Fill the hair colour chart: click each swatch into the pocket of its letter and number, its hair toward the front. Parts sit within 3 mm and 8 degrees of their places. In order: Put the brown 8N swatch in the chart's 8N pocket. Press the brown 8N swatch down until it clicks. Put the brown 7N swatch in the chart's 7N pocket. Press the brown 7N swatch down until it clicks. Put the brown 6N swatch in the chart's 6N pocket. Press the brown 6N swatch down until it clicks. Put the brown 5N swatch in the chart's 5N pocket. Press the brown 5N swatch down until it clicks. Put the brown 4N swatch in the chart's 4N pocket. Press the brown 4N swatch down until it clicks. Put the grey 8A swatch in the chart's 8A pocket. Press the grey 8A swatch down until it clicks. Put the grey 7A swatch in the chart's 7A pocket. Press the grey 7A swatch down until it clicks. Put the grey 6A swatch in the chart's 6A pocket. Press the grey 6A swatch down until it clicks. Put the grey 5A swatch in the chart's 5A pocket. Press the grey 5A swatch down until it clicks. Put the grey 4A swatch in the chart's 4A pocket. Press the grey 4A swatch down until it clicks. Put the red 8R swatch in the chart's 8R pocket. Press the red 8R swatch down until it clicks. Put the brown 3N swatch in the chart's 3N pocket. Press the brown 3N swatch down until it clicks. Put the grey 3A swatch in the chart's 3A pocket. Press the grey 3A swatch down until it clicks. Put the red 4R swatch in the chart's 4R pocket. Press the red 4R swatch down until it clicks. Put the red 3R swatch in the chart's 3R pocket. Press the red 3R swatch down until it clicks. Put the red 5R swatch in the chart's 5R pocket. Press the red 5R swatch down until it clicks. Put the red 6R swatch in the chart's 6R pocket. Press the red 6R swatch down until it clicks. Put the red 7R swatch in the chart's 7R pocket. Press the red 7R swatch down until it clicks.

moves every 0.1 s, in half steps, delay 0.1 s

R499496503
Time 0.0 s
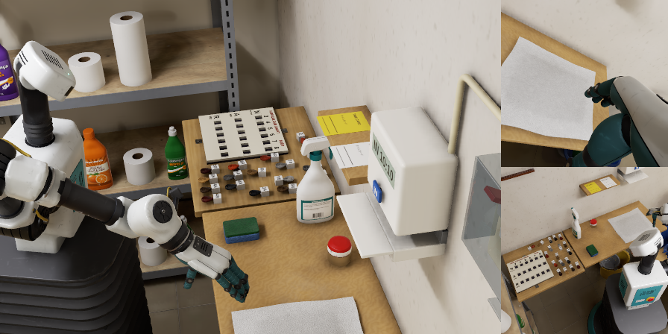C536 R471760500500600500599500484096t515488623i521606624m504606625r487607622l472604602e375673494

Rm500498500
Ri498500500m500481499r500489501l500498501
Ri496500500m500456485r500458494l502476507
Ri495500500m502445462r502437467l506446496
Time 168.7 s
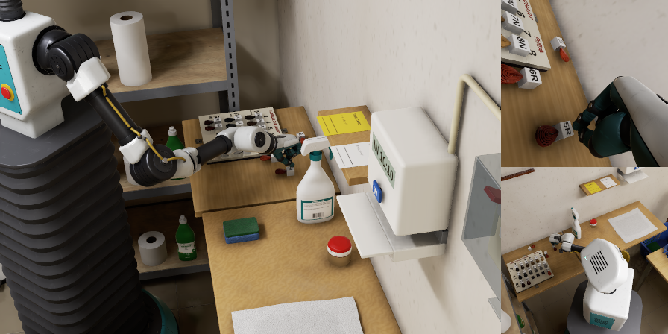C536 R519810678535593504556475579000t510541621i521547624m507544568r490541561l478539555e427757608

R496490501496476506500t501479501i498528502m500500505r500499505
R499494503495468508500t501487501r500499503l500500502
R498496501493464509500i498509498m500500502l500500501
R501494502491460510500t502499501
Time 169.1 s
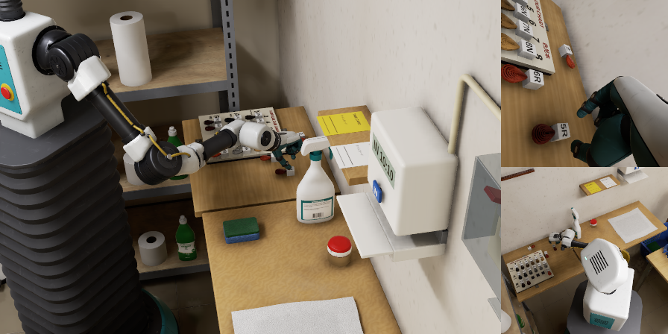C536 R519809679530595507542480589024t512520623i519574627m506544574r490540566l479539559e433752606

R501494502489456510500i498499499
R501494502489452510500i498499499
R497496503488450509500t501501500
R495498504488454507500
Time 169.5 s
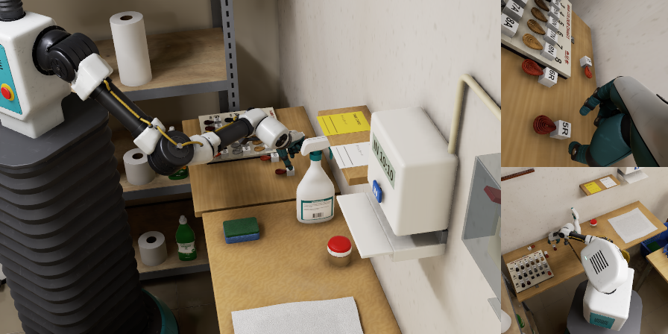C536 R519808679522597508514489598024t514519624i517573626m506544575r490540566l479539559e441747612

R493500505489462506500i499500500
R495508504492476503500t501501500i499499499
R496514501
R496510500
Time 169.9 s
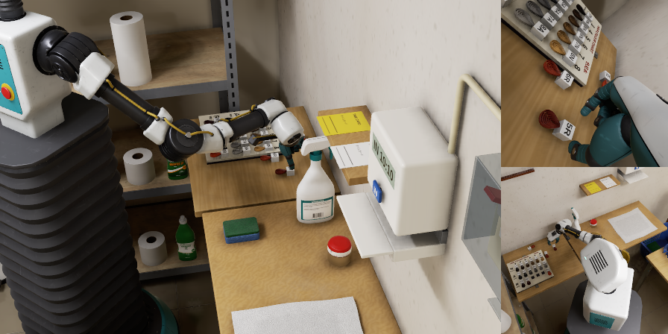C536 R519810679517598506491495599023t514520624i515573625m507544575r490540566l479539560e445746620

R496502500500500500500
hold
hold
hold
R498510501t501504500i500497500
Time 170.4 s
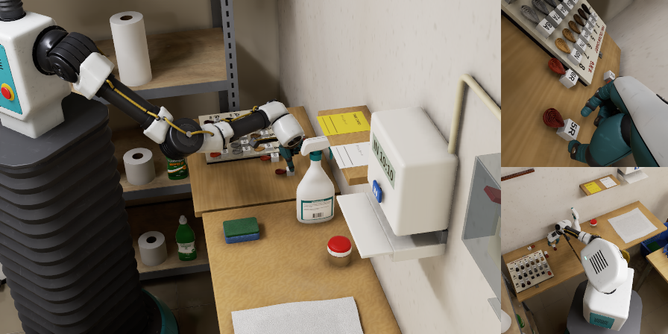C536 R518811679517598506491496599023t515521624i515572625m507544575r490540566l479539559e445746620

R497522499
R496524500t500504500
R496514500t500503500i500497500
R496504501t500503500i500497500
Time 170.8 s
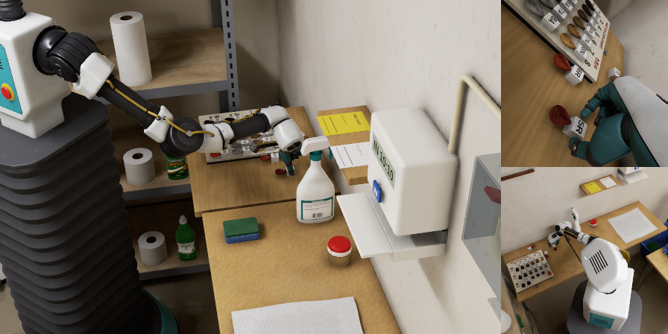C536 R518816679517598506491496599017t515525624i515569625m507544575r490540566l479539560e444747623

Rt500503500i500497500
Rt500503500i500497500
R497492499t500503500i500497500
R497478499t500503500i500497500
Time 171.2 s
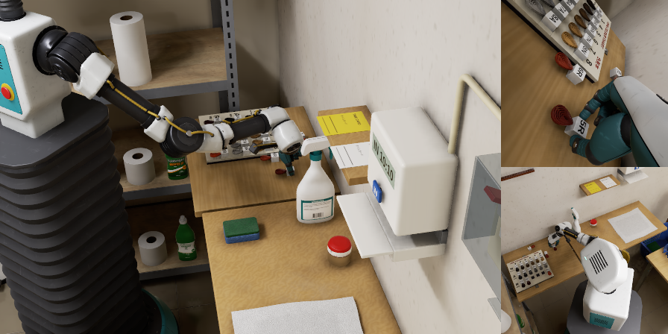C536 R518816679517598506491496599012t515528624i516566625m507544575r490540566l479539559e444747623

R492462503t500498500i500497500
R476450522i500496500
R457450539t500502500i500498500
R435464560500498500500t501510498i501494498m500500497r500501498l500500498
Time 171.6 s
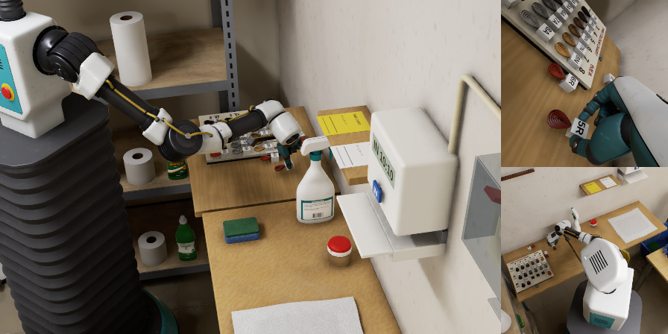C536 R514808683517598506491496599011t515527624i516563625m507544575r490540566l479539560e443747618

R421482574t501516496i502489496r500500497
R415494582500496500500i502488496m500500497l501500497
R418496583i502487496m500500497r500500497
R417498582m500500497r500500497l501501498
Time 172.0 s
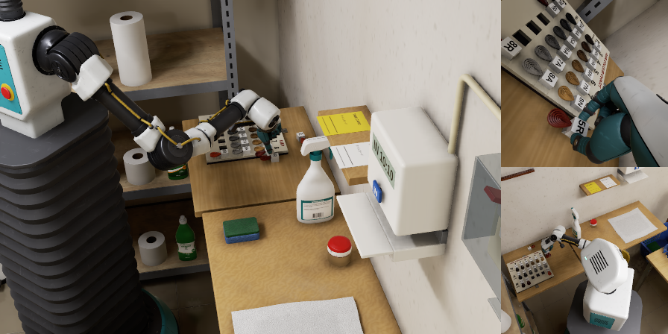C536 R499806699517598506489496599008t515530624i516562625m507544571r490540563l479539557e434756622

R415498582501498502500m500500497l501500498
R414496580500496500500i501488496m500500497r500500497l500500498
R415496582500496500500
R417496582m500500497r500501497l500500498
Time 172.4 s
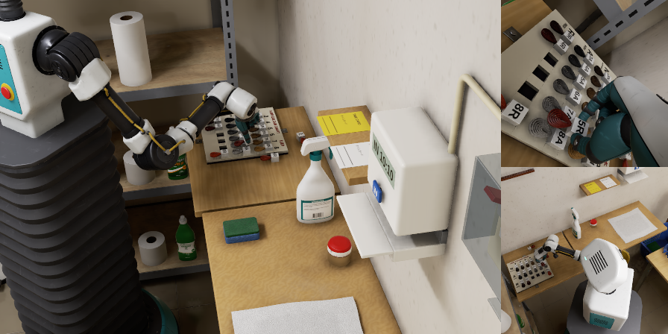C536 R482806715517598506487496599008t515530624i516562625m507544567r490540559l479540554e422764634

R417498582500498500500
R416502580500496500500m500500497r500501498l500501498
R423510575
R448518551
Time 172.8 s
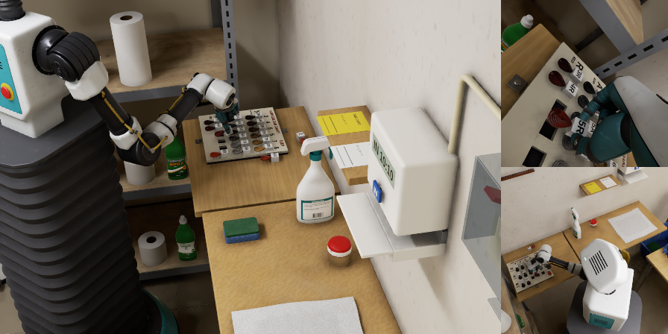C536 R465807731516598507485496599008t515530624i516562625m507544564r490541557l478540552e408768649

R476524522m500501499r499501499l500501499
R492516503
R497506499
Rr500502499
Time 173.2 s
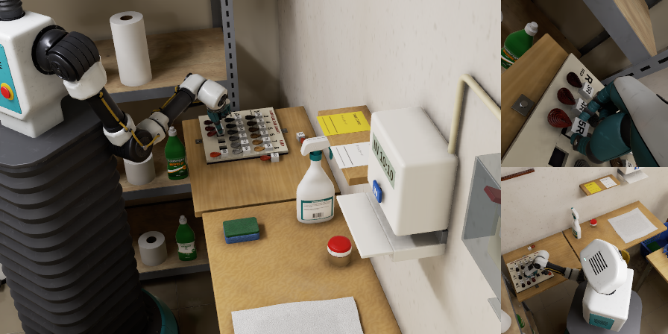C536 R462811734516598506485496599008t515530624i516562625m507545563r490542556l478541551e405768652

hold
hold
R501496502499500513500
R504498500496500529500
R509498501493500539500
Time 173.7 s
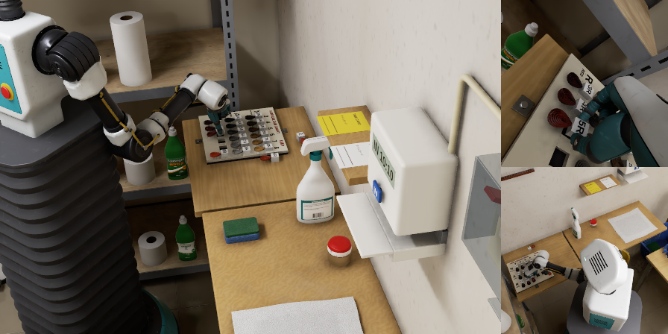C536 R462811734511599506486496599008t515530624i516562625m507545563r490543556l478541551e409767653

R507498502495500538500
R503500501496500525500
R498504501
R496508500
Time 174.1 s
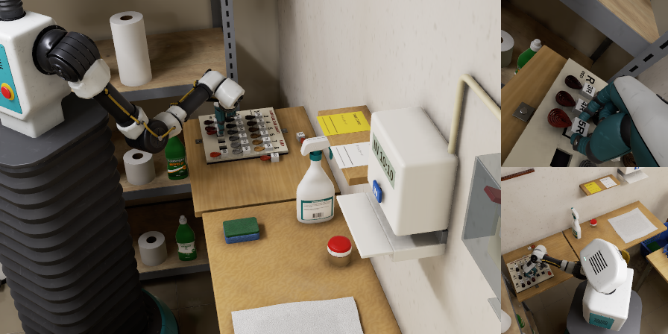C536 R463812734489599502486496599008t515530624i516562625m507545563r490543556l478541551e417763655

R496510500
R497510499
hold
R498508501
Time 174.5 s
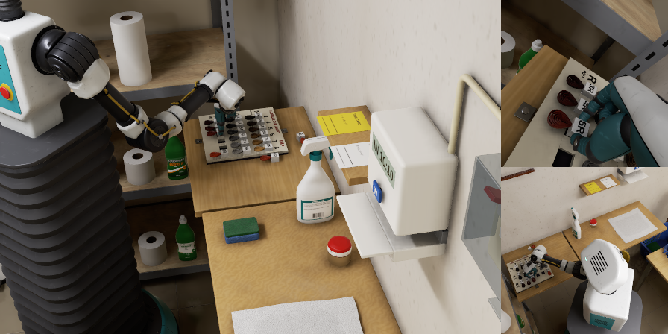C536 R463813734489599503486496599008t515530624i516562625m507545563r490543556l478541551e417763655

hold
hold
R500494500
R500484500
R500484500
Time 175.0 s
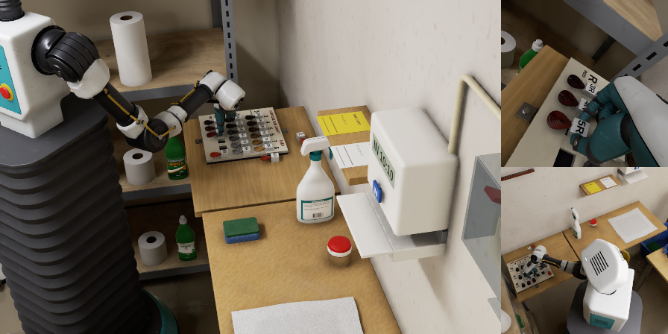C536 R463812734489599502486496599009t515530624i516562625m507545563r490543556l478541551e417763655

hold
hold
hold
hold
